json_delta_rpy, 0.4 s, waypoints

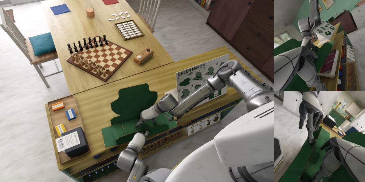R 461 -66 764, 1 0 -100, 21 98 1, 74, tips 9 -10 133, 16 113 133, 6 47 81, -11 43 72. L 364 10 779, 20 -26 -95, -59 74 -33, 75, tips 9 10 133, 17 -116 133, 6 -47 80, -11 -43 71. Base. Camera 90 241 1779, 50 -29 -82, -43 -90 6

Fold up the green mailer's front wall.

{"right": {"position": {"x": -1.6, "y": -1.1, "z": -6.0}, "rotation": {"roll": 0.8, "pitch": 0.1, "yaw": 0.1}, "grip": 0.57, "thumb": {"thumb_x": 0.8, "thumb_y": 3.9, "thumb_z": 1.3}, "index": {"index_x": 2.3, "index_y": -10.6, "index_z": 3.7}, "middle": {"middle_x": 0.0, "middle_y": 0.0, "middle_z": -0.1}, "ring": {"ring_x": 0.2, "ring_y": -0.2, "ring_z": 0.4}}, "left": {"position": {"x": 0.7, "y": -1.0, "z": 1.7}, "rotation": {"roll": 1.2, "pitch": 1.0, "yaw": 0.0}, "grip": 0.76, "thumb": {"thumb_x": -0.4, "thumb_y": 0.3, "thumb_z": 0.3}, "index": {"index_x": -2.0, "index_y": -5.5, "index_z": -2.9}, "ring": {"ring_x": 0.2, "ring_y": 0.0, "ring_z": 0.5}}, "base": {"forward": 0.4, "left": -0.7, "turn_left": 0.0}}
